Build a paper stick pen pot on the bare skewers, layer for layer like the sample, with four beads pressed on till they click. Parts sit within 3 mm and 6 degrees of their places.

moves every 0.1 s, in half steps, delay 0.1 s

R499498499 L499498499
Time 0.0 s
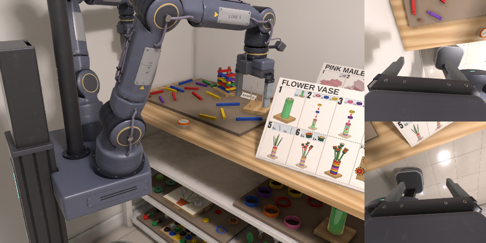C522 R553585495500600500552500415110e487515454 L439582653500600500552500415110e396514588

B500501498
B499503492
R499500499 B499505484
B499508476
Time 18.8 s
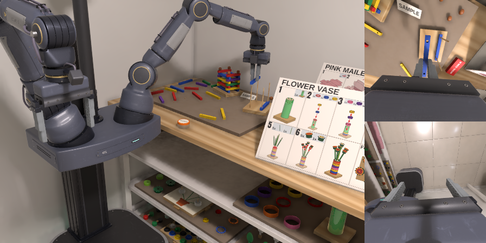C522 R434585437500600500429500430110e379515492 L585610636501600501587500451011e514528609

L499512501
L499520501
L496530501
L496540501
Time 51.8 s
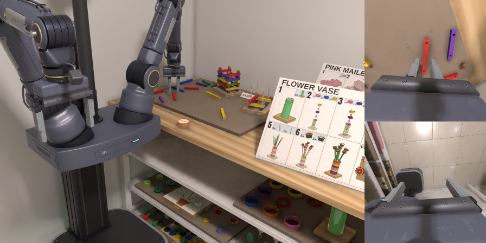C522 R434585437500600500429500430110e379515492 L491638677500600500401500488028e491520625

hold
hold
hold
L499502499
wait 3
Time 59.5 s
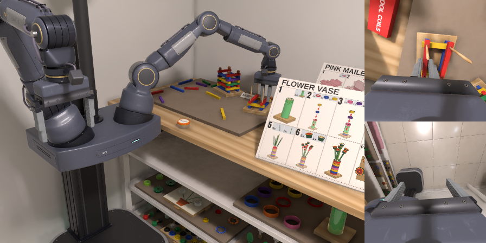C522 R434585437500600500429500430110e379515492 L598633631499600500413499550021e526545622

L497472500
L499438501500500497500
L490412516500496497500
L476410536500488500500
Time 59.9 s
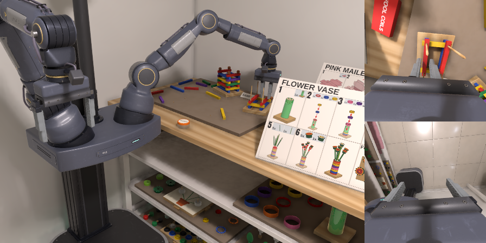C522 R434585437500600500429500430110e379515492 L598625631500600500413500549021e523541622

L462422561500482500500
L451438581500478500500
L446454592500476500500
L443462595500476500500
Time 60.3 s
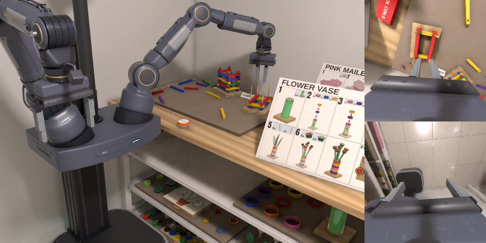C522 R434585437500600500429500430110e379515492 L590611645500600500407500537021e515535625

L443468595500478500500
L440472598500478500500
L442478600500478500500
L442482600500476500500
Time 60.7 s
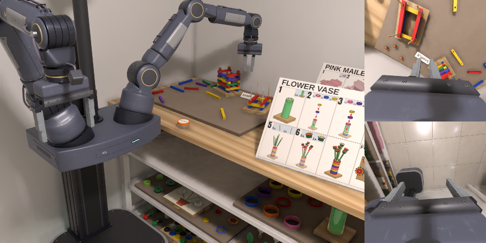C522 R434585437500600500429500430110e379515492 L578604665501600500402501522021e509533630

L440488601500476500500
L440492598500478500500
L440496601500478500500
L439502600500478500500
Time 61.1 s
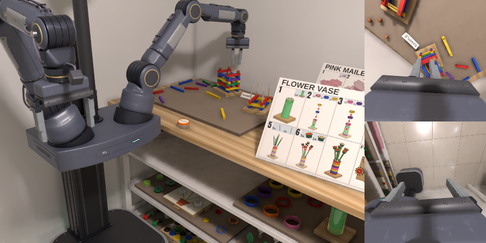C522 R434585437500600500429500430110e379515492 L566602686501600500400501505021e507535636

L440510601500476500500
L442518597500478500500
L443528595501478501500
L443536595501476501500
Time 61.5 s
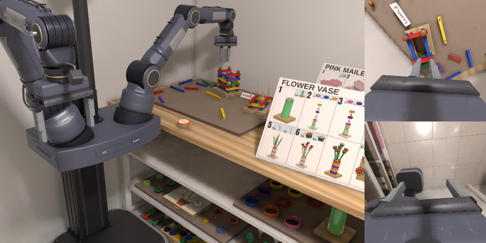C522 R434585437500600500429500430110e379515492 L554605706500600499401500489021e506544647

L447550588500476500500
L453562580500478500500
L458580568501478499500
L467592554501476499500
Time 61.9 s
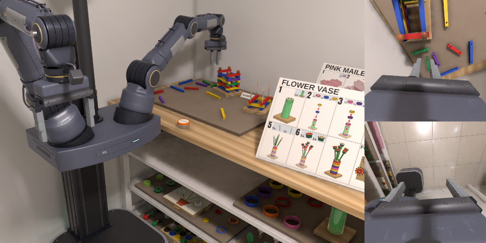C522 R434585437500600500429500430110e379515492 L545615722500600499403500474021e504555656

L478594537500478500500
L489588520501480501500
L494562509503486500500
L497524500
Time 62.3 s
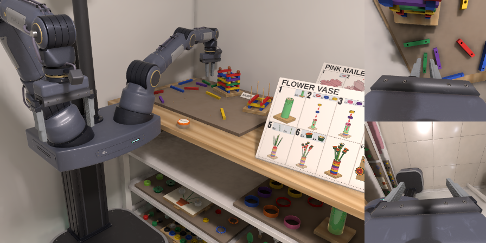C522 R434585437500600500429500430110e379515492 L540634731500600499409500459021e503568663

L497500500
hold
hold
L499508499
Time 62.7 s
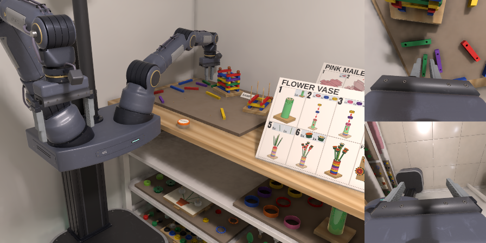C522 R434585437500600500429500430110e379515492 L540638731500600500410500457021e503568663

L499520499497500500500
L497526497
L499524499
L499514499
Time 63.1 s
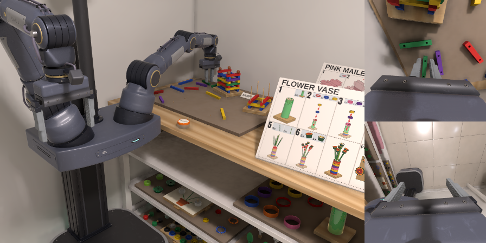C522 R434585437500600500429500430110e379515492 L540641731500600499410500457021e504571663

hold
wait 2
L499498499
L499498499500502500488
hold
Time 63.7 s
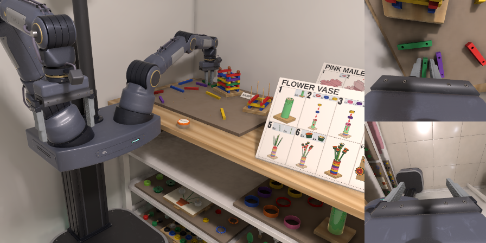C522 R434585437500600500429500430110e379515492 L540643731500600499410500457021e504572664

hold
hold
hold
hold
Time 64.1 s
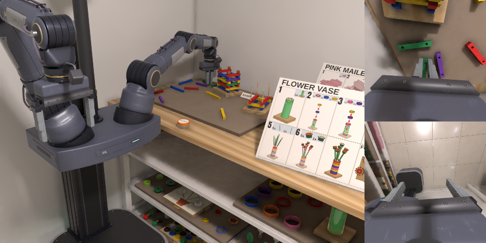C522 R434585437500600500429500430110e379515492 L540643731500600499410500457012e504572664

L499488499501498499500
L499456499503496500500
L501422496503492500500
L508402483500490500500
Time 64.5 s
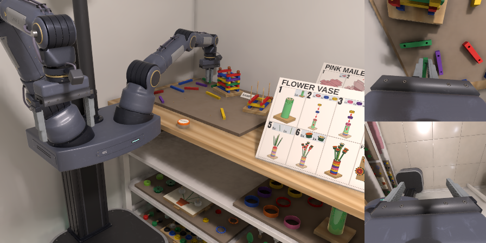C522 R434585437500600500429500430110e379515492 L540635731500600501411500455012e504567662

L517396472500486500500
L528396457500486500500
L536406443500486500500
L545424432500486500500
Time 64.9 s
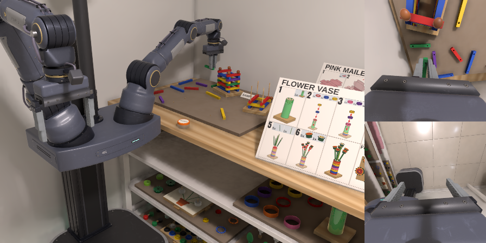C522 R434585437500600500429500430110e379515492 L546615723500600501416500446012e505555656

L552436422500484500500
L556448417499484501500
L559456412499484501500
L560468410500486500500
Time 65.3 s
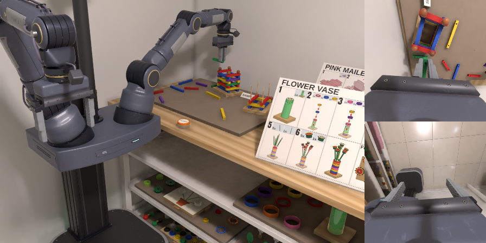C522 R434585437500600500429500430110e379515492 L558604706499600500422500437012e509545645

L561476409499486499500
L564482406499486499500
L563490407500486500500
L563494407500486500500
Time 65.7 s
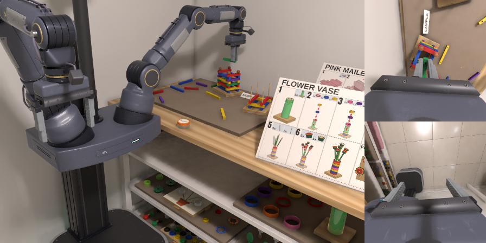C522 R434585437500600500429500430110e379515492 L571600687500600501429500429012e512539635

L563500405499484499500
L563504405499484499500
L563508405500486500500
L563512407500486500500
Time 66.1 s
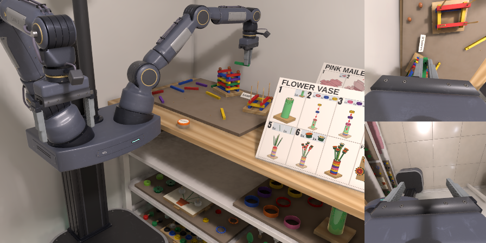C522 R434585437500600500429500430110e379515492 L585601667500600500438500422012e518539627

L563516407500486500500
L561522409499484499500
L559526412499486499500
L550532426499488499500
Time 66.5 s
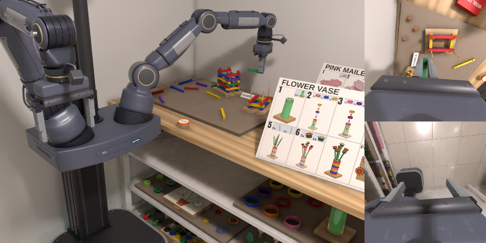C522 R434585437500600500429500430110e379515492 L599606648500600500446500416012e525544620

L536532446500490500500
L518520470
hold
hold
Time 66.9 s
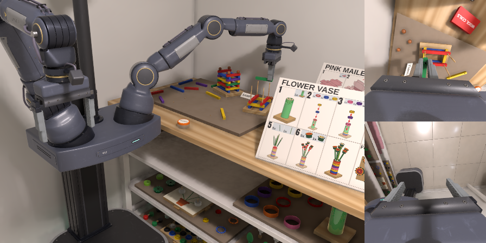C522 R434585437500600500429500430110e379515492 L604611640499600500450500413012e529548617

hold
L499500501499500499500
L500504500
L499512501
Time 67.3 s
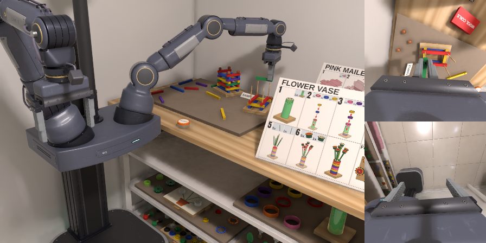C522 R434585437500600500429500430110e379515492 L604611640500600500450500413012e529548617

L497518500
L497530500
L497538500
L497548500
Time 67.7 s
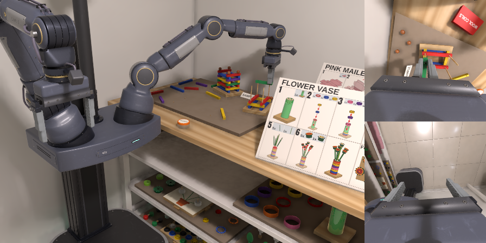C522 R434585437500600500429500430110e379515492 L604617640500600500450500413012e530549618

L497548500
L497544500
L497540500
L497530500
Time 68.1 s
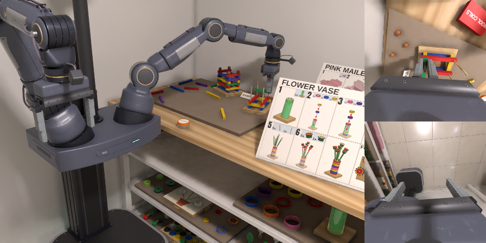C522 R434585437500600500429500430110e379515492 L604627640500600500450500413012e531551618

L497520500
L499508501
hold
hold
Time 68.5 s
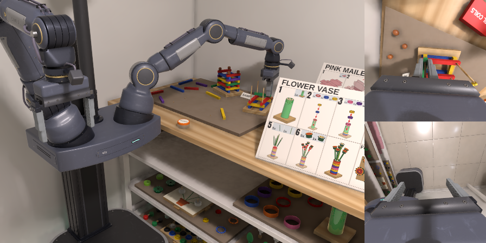C522 R434585437500600500429500430110e379515492 L604630640500600500450500413012e531552618

hold
L497500500500500500516
hold
hold
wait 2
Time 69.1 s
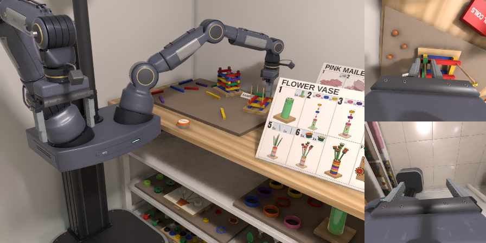C522 R434585437500600500429500430110e379515492 L604630641500600500450500413028e531552618

hold
L497478500
L497446500
L494414500501496499500
L486398497501492499500
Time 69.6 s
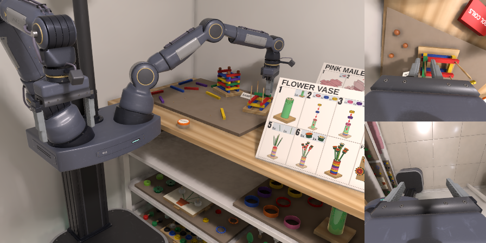C522 R434585437500600500429500430110e379515492 L604623641500600500450500413028e530549618

L469396500500488500500
L451400508500480500500
L438408523500476500500
L431418539500474500500
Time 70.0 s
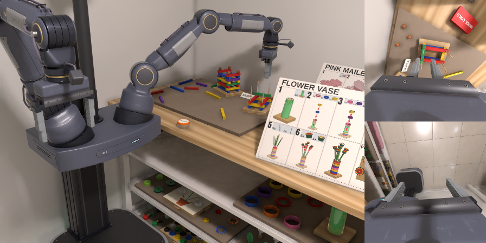C522 R434585437500600500429500430110e379515492 L599605641501600500458500409028e524540617

L430430557499472501500
L433444571499472501500
L434458584500474500500
L439472591500474500500
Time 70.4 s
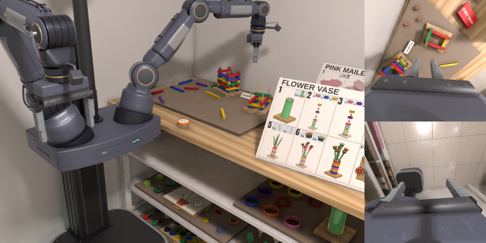C522 R434585437500600500429500430110e379515492 L585590652500600500477500403028e513531619

L439484597500474500500
L444494600500474500500
L446504601500474500500
L449514601501472501500
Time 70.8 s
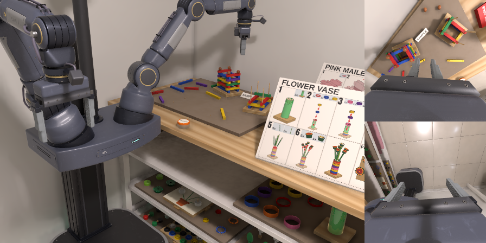C522 R434585437500600500429500430110e379515492 L573587671501600500496500400028e510530625

L453524599501472501500
L454532601500472500500
L457542598500474500500
L460550595500474500500
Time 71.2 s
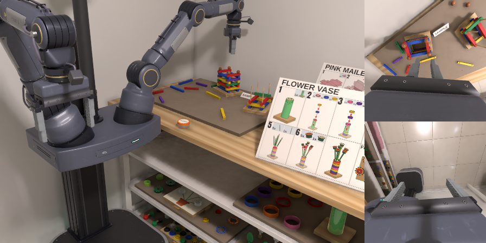C522 R434585437500600500429500430110e379515492 L562592695500600500518500402028e511540637

L464560588501474499500
L467568582501474499500
L471576572500474500500
L477584564500474500500
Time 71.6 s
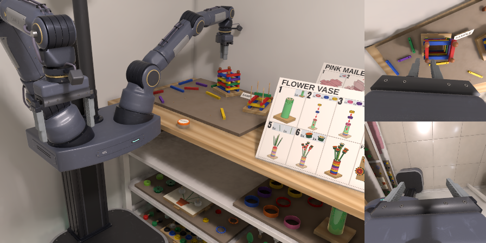C522 R434585437500600500429500430110e379515492 L556604711500600500534500406028e511550646

L481592554501474499500
L483598543501474499500
L488600530500474500500
L492594517501476501500
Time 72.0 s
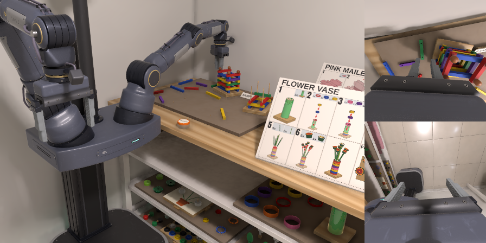C522 R434585437500600500429500430110e379515492 L551626723500600500553500415028e511567657

L496568507503484500500
L499530501501492499500
hold
L497498500
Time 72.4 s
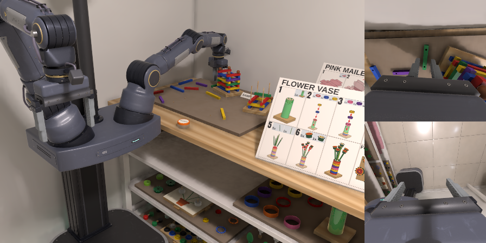C522 R434585437500600500429500430110e379515492 L551638725500600500561500421028e512570657

hold
L499506499
L497518500
L497526500
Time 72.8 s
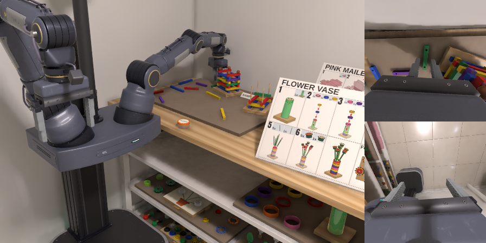C522 R434585437500600500429500430110e379515492 L551639725500600500561500421028e512570658

L497526500
L499516499
hold
hold
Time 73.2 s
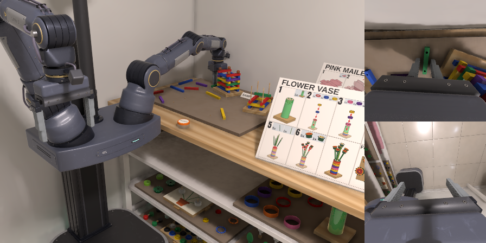C522 R434585437500600500429500430110e379515492 L551644725500600500561500421028e512572658

hold
hold
L497498500500500500482
hold
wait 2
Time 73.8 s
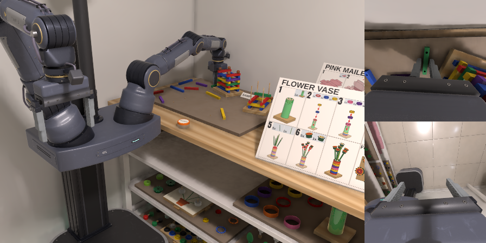C522 R434585437500600500429500430110e379515492 L551644725500600500561500421012e512572658

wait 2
L499480499500500500497
L499450499
L500416497500506500500
L500400492499514501500
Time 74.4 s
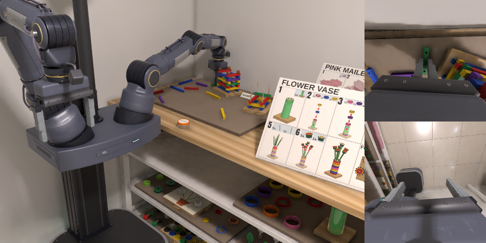C522 R434585437500600500429500430110e379515492 L551639725500600500561500421011e512570658

L505396477499520501500
L511400460500526500500
L518406442500528500500
L522418429500528500500
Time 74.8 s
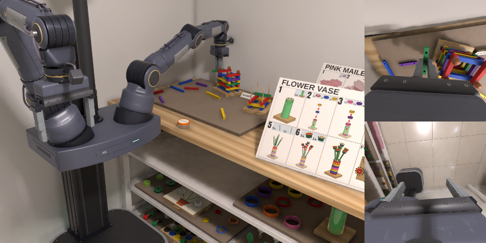C522 R434585437500600500429500430110e379515492 L553616719500600500548500412011e511557651

L525430421500528500500
L529440413500528500500
L530448409500528500500
L532454402497528500500
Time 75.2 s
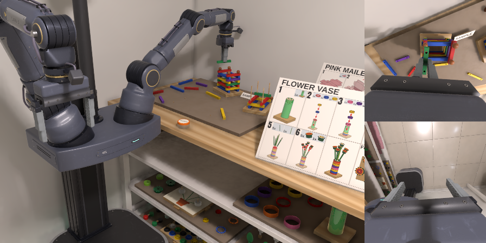C522 R434585437500600500429500430110e379515492 L558604705500600500532501405011e512544642

L532462402497528500500
L532468402500528500500
L533474401500528500500
L534478396500528500500
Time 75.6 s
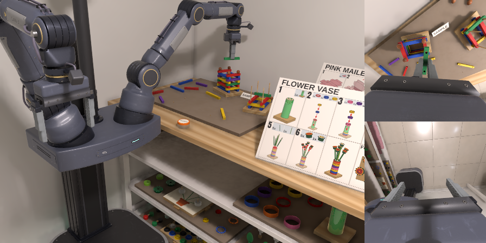C522 R434585437500600500429500430110e379515492 L566595682500600500509500400011e509531627

L534484396500528500500
L534490396500528500500
L533498398499526499500
L533504398497526500500
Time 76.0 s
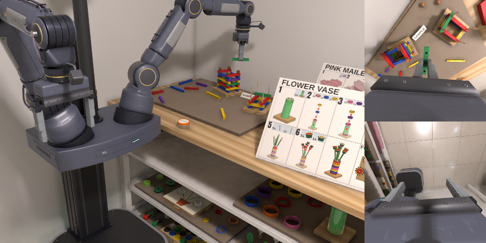C522 R434585437500600500429500430110e379515492 L574592660500600501488501401011e506526620

L533510398499528501500
L533518401500528500500
L532532402500528500500
L530546406500528500500
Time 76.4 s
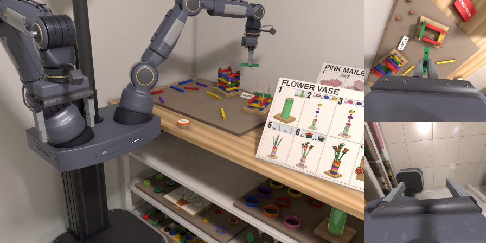C522 R434585437500600500429500430110e379515492 L581596639499600500469500405011e508525615

L525558426499526499500
L515566453499524499500
L507556476499518499500
L501526490
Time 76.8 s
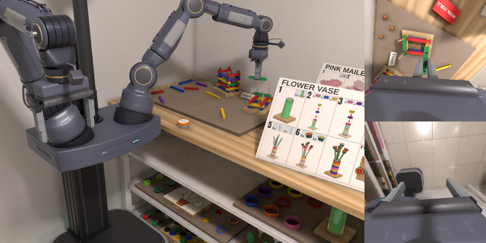C522 R434585437500600500429500430110e379515492 L586607626499600500453500411011e512527613

hold
L497496500500500500500
hold
hold
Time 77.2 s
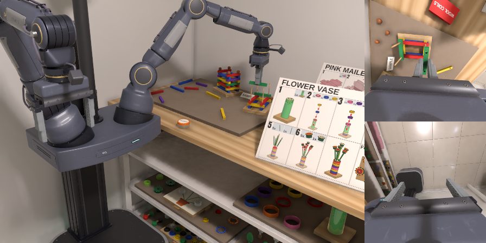C522 R434585437500600500429500430110e379515492 L586610624500600500450500413011e512528613

L497502503
L499506504
L499512504
L499518501
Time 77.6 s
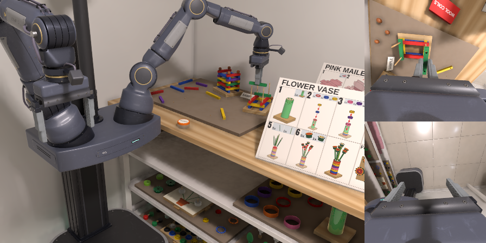C522 R434585437500600500429500430110e379515492 L586611625500600500450500413011e513529613

L497530500
L497540500
L497546500
L499548501
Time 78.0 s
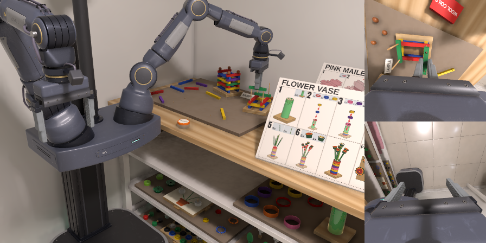C522 R434585437500600500429500430110e379515492 L586617625499600500450500413011e515530613

L499546501
L497540500
L497530500
L497520500e503506508
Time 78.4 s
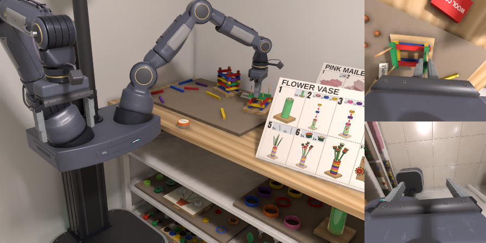C522 R434585437500600500429500430110e379515492 L586627625499600500450500413011e518533614

hold
hold
hold
L499498501500500500517
hold
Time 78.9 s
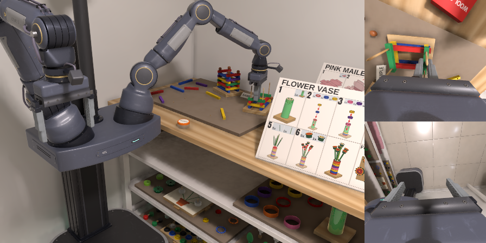C522 R434585437500600500429500430110e379515492 L586630625500600500450500413011e518534615

hold
L497498500
hold
hold
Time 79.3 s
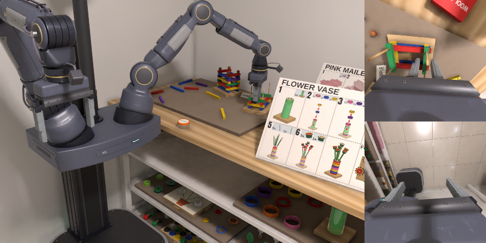C522 R434585437500600500429500430110e379515492 L586630625499600500450500413028e518534615

L497492500
L497466500
L497438500500502497500
L496422499500514497500
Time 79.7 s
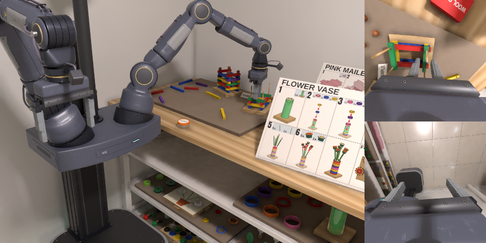C522 R434585437500600500429500430110e379515492 L586624625500600500450500414028e516531615

L489424497500528500500
L472436495500534500500
L455448492500538500500
L439476488500538500500
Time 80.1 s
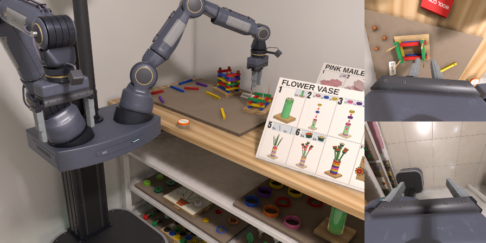C522 R434585437500600500429500430110e379515492 L583612624501600500434500425028e511527615

L432504487500536500500
L432524487500536500500
L436532488500536500500
L439542488499536501500
